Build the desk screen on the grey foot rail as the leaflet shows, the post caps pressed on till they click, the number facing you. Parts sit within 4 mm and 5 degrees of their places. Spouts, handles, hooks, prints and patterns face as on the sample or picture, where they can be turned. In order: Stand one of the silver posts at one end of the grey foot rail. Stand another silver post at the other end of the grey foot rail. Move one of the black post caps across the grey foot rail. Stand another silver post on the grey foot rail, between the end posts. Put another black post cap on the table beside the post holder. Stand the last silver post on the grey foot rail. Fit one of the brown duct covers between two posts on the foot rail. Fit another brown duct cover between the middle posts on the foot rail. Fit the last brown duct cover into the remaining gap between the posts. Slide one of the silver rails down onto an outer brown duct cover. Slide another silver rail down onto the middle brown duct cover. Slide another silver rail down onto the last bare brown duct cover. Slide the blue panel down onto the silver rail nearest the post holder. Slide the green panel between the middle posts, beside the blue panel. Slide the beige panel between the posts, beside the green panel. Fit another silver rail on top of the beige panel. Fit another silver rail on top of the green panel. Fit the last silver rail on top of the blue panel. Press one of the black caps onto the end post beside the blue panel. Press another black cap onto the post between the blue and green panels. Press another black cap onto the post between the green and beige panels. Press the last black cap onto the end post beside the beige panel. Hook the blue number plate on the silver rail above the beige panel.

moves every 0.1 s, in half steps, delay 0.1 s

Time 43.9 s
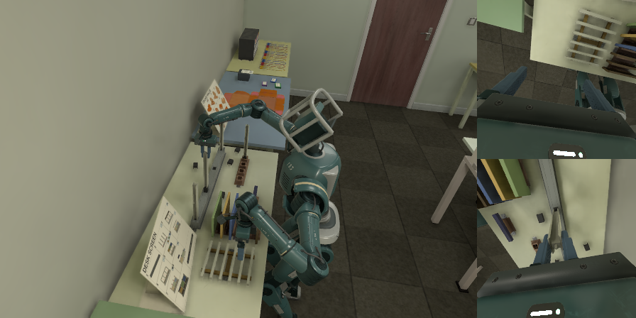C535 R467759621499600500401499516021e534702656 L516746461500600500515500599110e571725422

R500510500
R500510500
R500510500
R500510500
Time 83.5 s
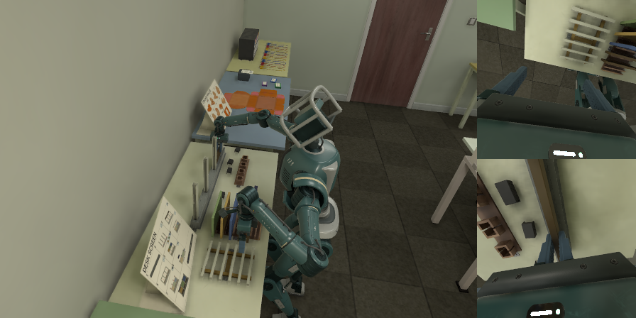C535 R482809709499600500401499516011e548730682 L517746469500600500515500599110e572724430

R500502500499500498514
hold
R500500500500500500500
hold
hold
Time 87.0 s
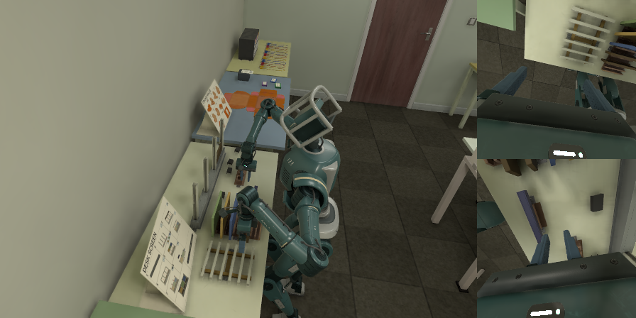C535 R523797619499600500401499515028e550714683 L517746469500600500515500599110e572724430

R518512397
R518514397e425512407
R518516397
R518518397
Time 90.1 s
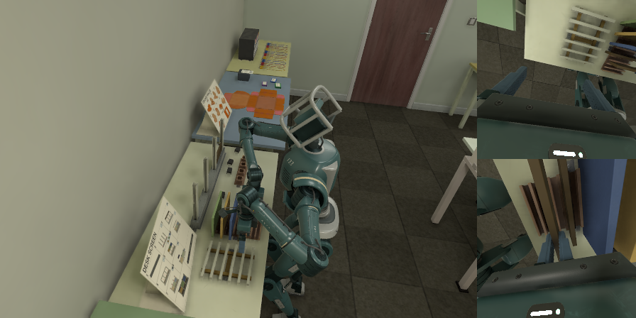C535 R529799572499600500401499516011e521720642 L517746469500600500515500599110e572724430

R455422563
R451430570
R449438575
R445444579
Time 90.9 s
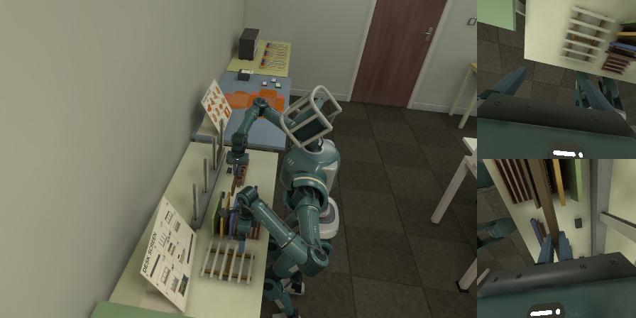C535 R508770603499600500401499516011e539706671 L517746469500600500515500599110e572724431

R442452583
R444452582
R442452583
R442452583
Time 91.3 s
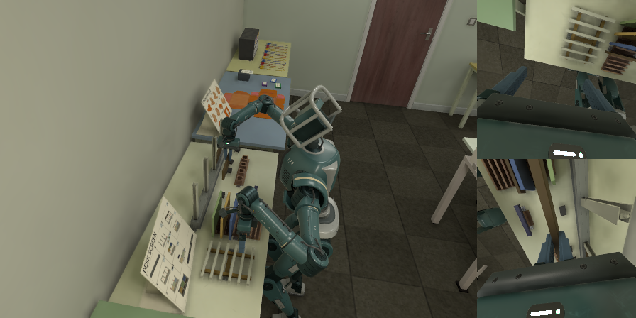C535 R496759621500600500401500516011e546705677 L517746469500600500515500599110e572724430

R442454583
R442458583e500488496
R444464582e496486491
R449474575
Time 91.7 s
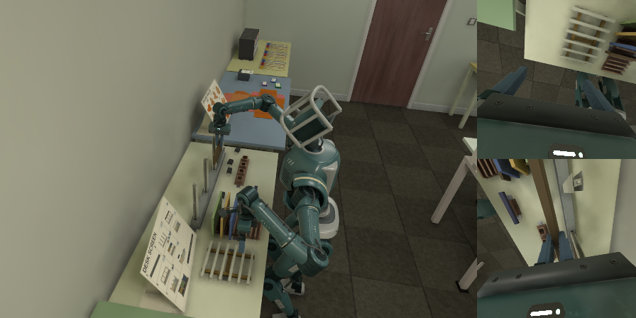C535 R483749640500600499401500516011e547703678 L517746469500600500515500599110e572724430

R457486563
R470504540
R483514521
R494510510
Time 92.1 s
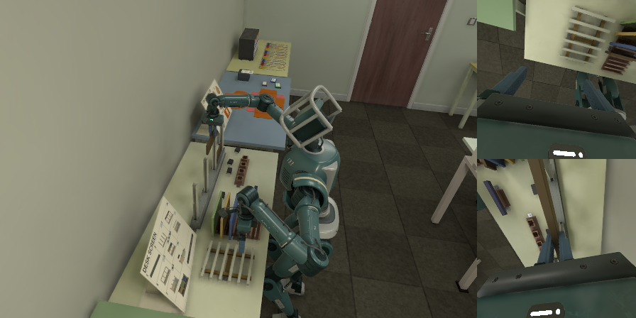C535 R474746653500600500401500516011e545703676 L517746469500600500515500599110e572724430

R497504504
hold
hold
hold
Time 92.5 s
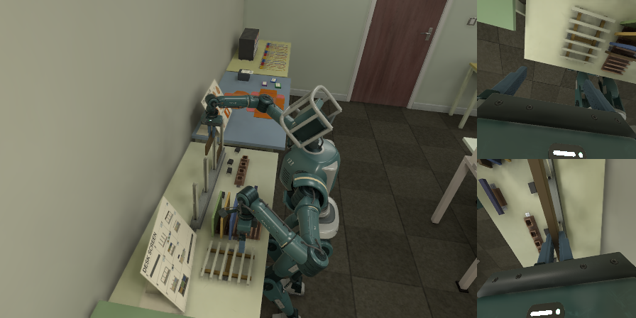C535 R473748655499600500401499516011e544703676 L517746469500600500515500599110e572724430

R501502497
R501506497
R502510499
R500512500
R500510500
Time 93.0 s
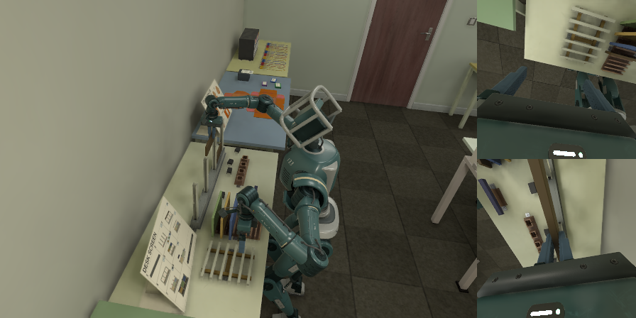C535 R473749654499600500401499516011e545704676 L517746469500600500515500599110e572724430

R500510500
R500510500
R500508500
R500504500
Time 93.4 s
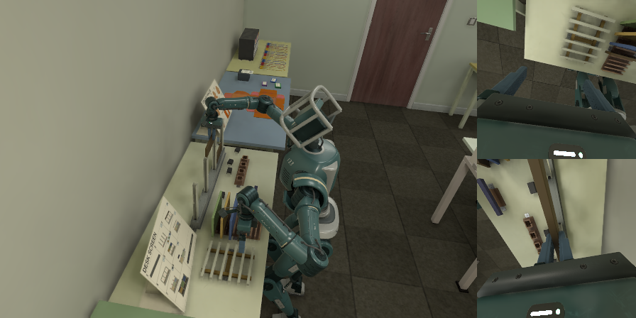C535 R473751654499600500401499516011e545705676 L517746469500600500515500599110e572724430

hold
hold
R500522500
R500548500
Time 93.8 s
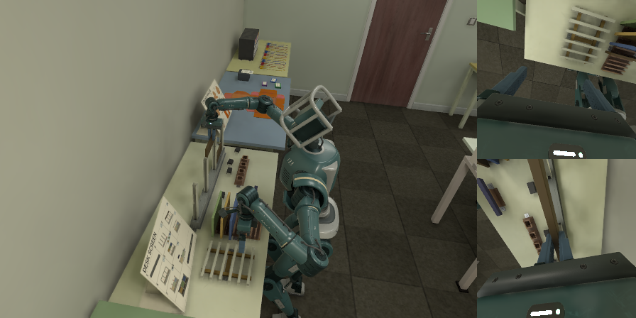C535 R473752654499600500401499516011e545705677 L517746469500600500515500599110e572724430

R500570500
R500582500
R500588500
R500590500
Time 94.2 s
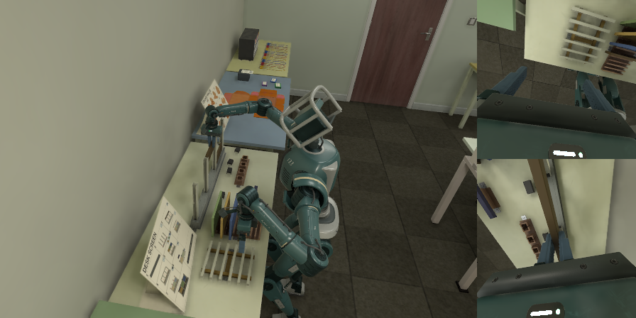C535 R473766654500600500401500516011e544711678 L517746469500600500515500599110e572724430

R500590500
R500590500e495530498
R500590500
R500588500
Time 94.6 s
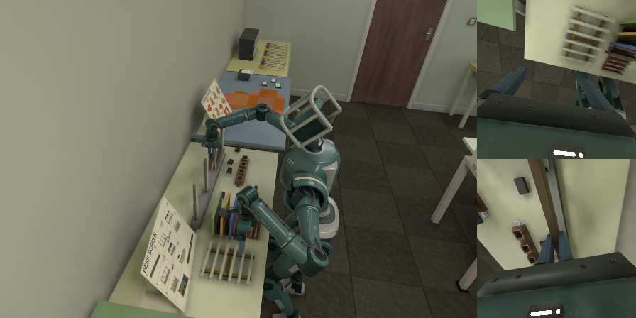C535 R473786654500600500401499516011e543719678 L517746469500600500515500599110e572724430

R500582500
R500572500
R500554500
R500536500
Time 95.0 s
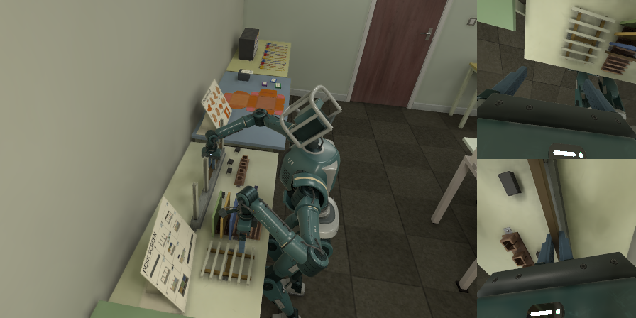C535 R473804654500600500401500516011e541727676 L517746469500600500515500599110e572724430

R500516500
R500504500
hold
hold
R500500500500500500514
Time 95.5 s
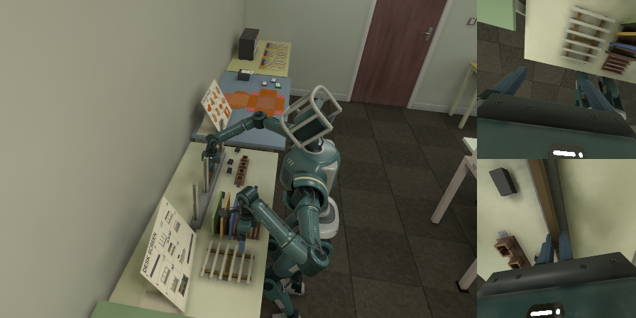C535 R473809655499600500401499516011e541729676 L517746469500600500515500599110e572724430

hold
hold
hold
hold
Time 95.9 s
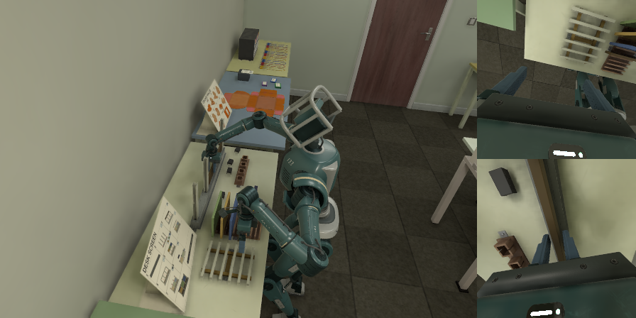C535 R473809655499600500401499516025e541729676 L517746469500600500515500599110e572724430

hold
R500478500
R502454499500500500503
R508428498
R522418499
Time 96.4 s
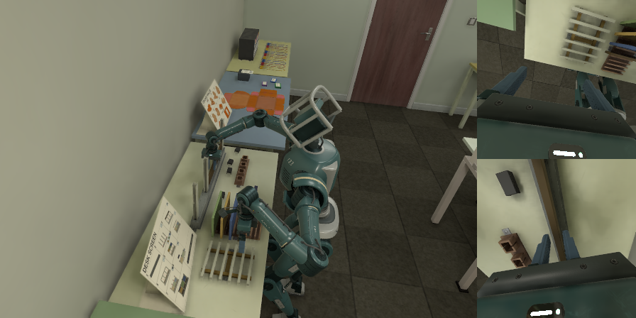C535 R473802654499600500401499516028e541727677 L517746469500600500515500599110e572724431

R548426493
R572446488
R583470483e559476541
R586488475
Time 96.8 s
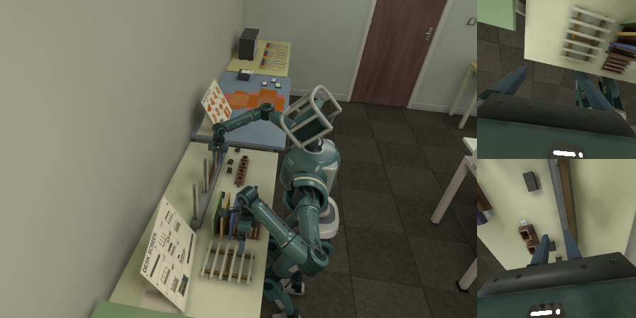C535 R485788652499600500401499516028e550720684 L517746469500600500515500599110e572724430

R579494452
R568494428
R555494410
R543494400
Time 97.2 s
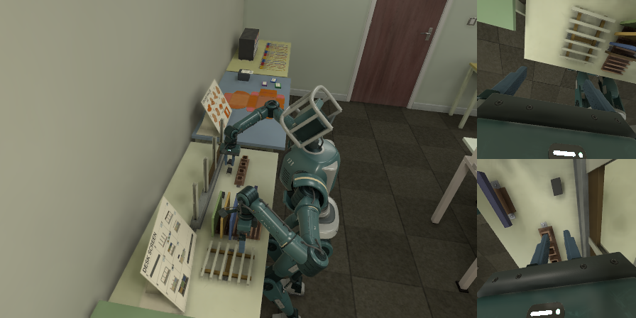C535 R501786640499600500401499516028e557718688 L517746469500600500515500599110e572724430

R535492397e451488466
R530492395e446484461
R527492394e439488449
R527492394e438492443
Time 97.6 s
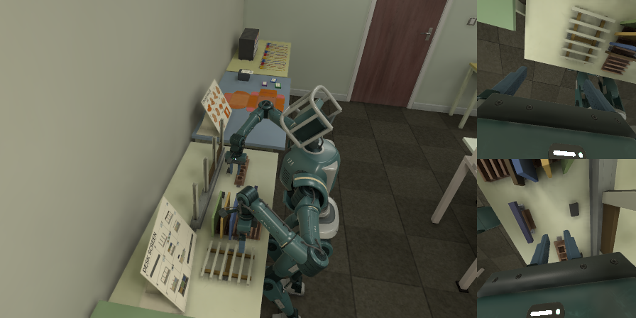C535 R508785618499600501401499516028e548715682 L517746469500600500515500599110e572724430

R526496397e439492436
R528502396
R526510395
R525522398
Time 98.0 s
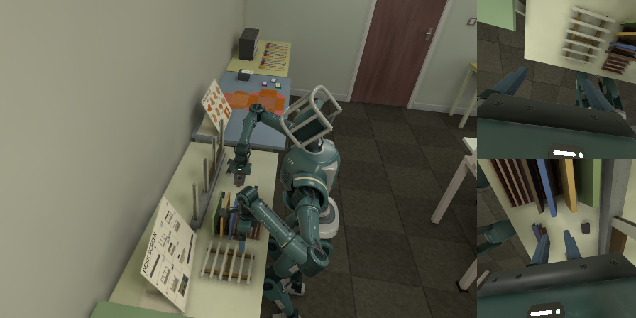C535 R514784595499600501401499516028e534714668 L517746469500600500515500599110e572724430

R524542407
R521560417
R517578437
R513590456
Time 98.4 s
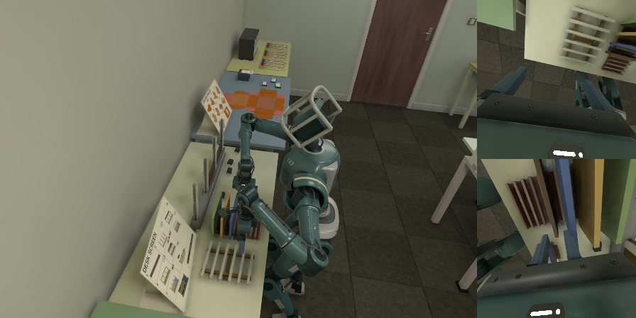C535 R519795575499600500401499516028e523719649 L517746469500600500515500599110e572724430

R505586478e491546467
R502574490
R501554497
R500536500
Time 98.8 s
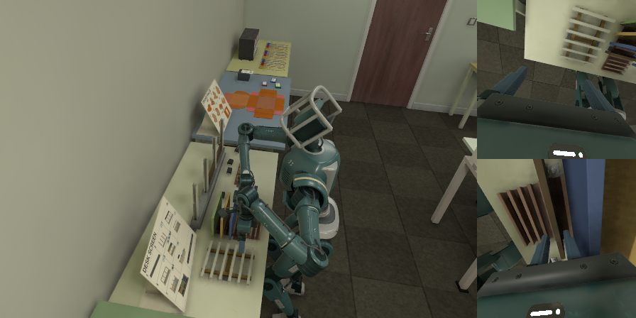C535 R520812570499600500401499516028e521730641 L517746469500600500515500599110e572725431

R498516501
R500504500
hold
R501500502
R501500502500500500472
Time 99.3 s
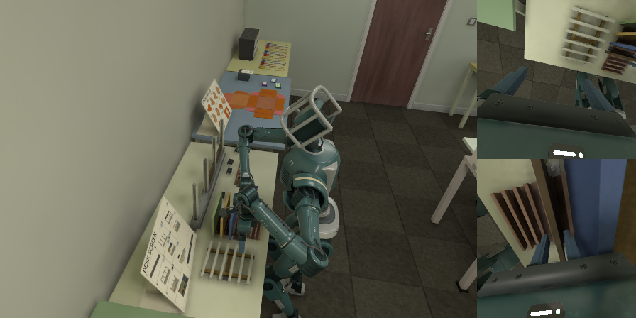C535 R520816571499600500401499516028e521733640 L517746469500600500515500599110e572725431

hold
hold
hold
hold
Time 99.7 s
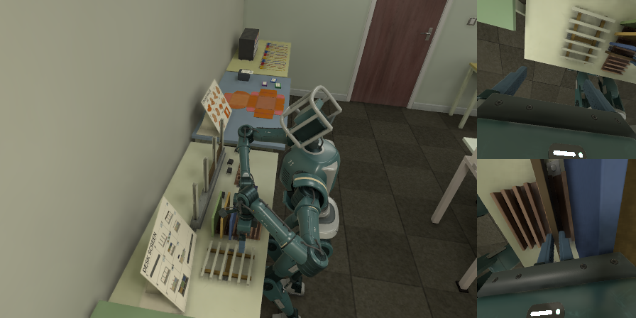C535 R520816571499600500401499516011e521733640 L517746469500600500515500599110e572725431

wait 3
R500476500
R500450500
R499424498
R498404501
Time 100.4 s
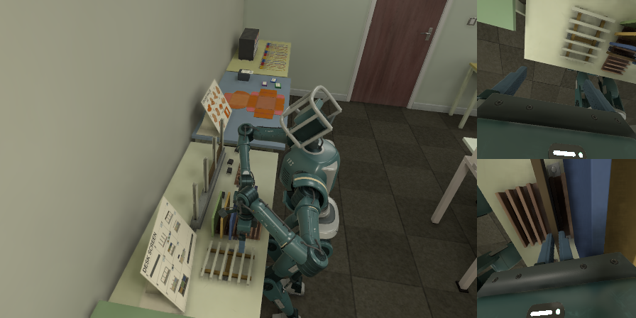C535 R520811571499600500401499516011e521730641 L517746469500600500515500599110e572725431

R495394503
R491392504
R480394509
R468398517
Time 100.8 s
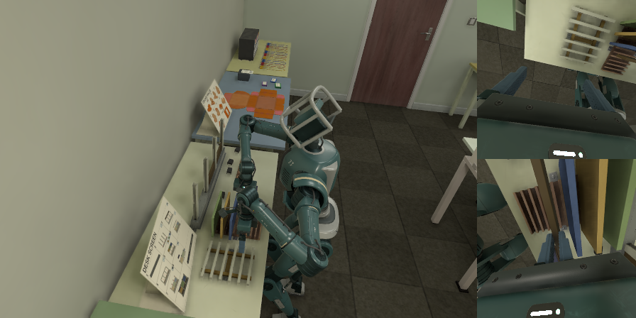C535 R519788571499600500401499516011e522718644 L517746469500600500515500599110e572725431

R456404523e517448521
R445410528
R434418533
R429428536
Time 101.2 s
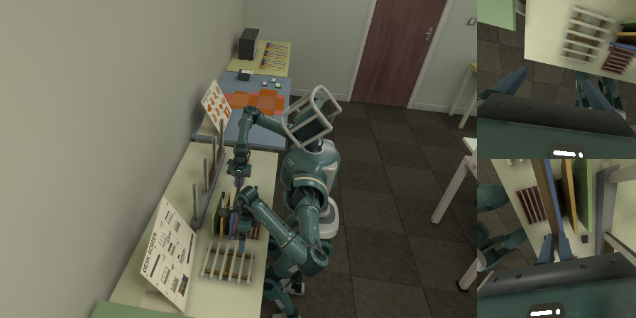C535 R510767576499600500401499516011e525707649 L517746469500600500515500599110e572724430

R422436541
R419442543
R413448545
R412452544
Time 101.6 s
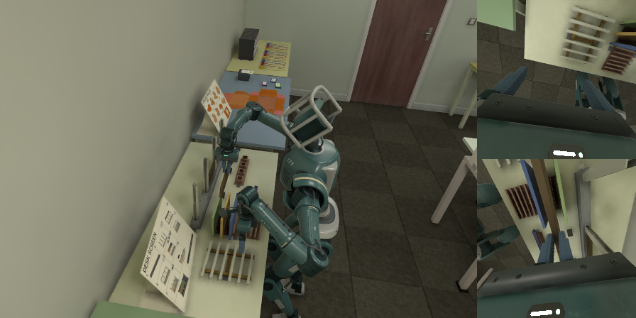C535 R494752585500600500401500516011e527703652 L517746469500600500515500599110e572724430

R412456544
R414462543
R422474541
R434486533
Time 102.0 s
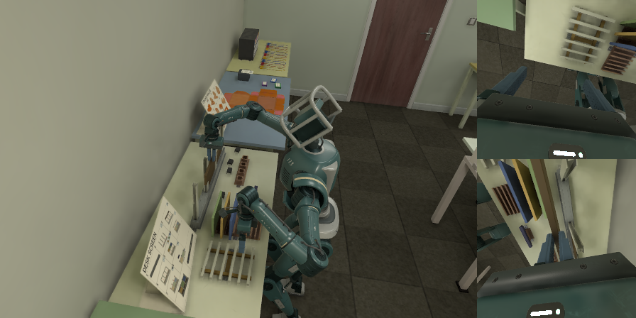C535 R475743595500600500401500516011e526701648 L517746469500600500515500599110e572724430

R457504520
R476514511
R489512505
hold
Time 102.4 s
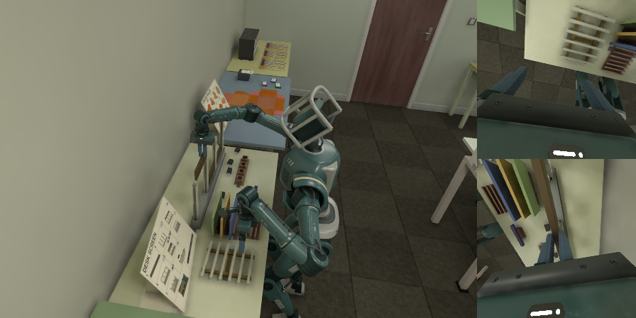C535 R465742600500600500401500516011e524702643 L517746469500600500515500599110e572724430

hold
hold
R502502499
R502506499
R502510499
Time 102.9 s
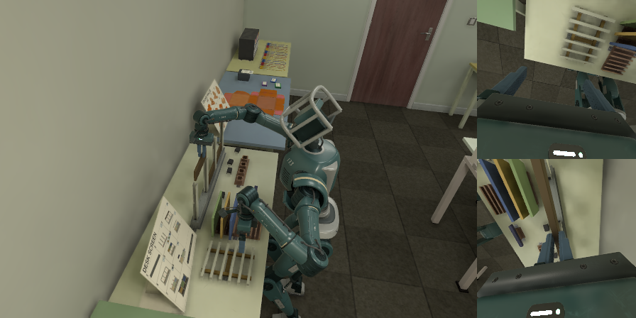C535 R464743600499600500401499516011e524702643 L517746469500600500515500599110e572724430

R502512499
R502512499
R500510500
R500510500
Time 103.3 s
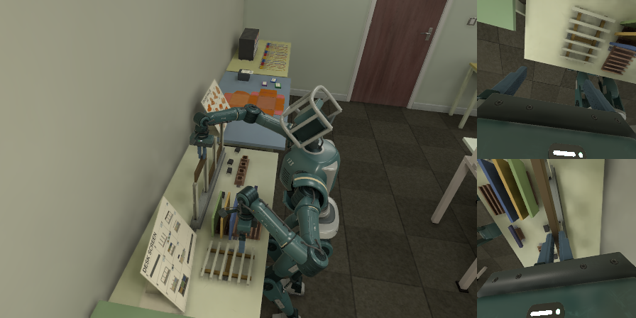C535 R465746600499600500401499516011e524703644 L517746469500600500515500599110e572724430

R500510500
R500508500
hold
hold
